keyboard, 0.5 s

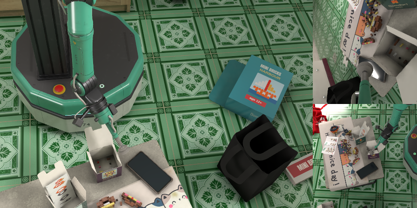R 8 1239 621, 50 71 -49, -62 69 37, 40. Camera 1372, 8 83 55, 100 -9 0

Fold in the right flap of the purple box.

> a16 f11 s9 k3 e8 j5
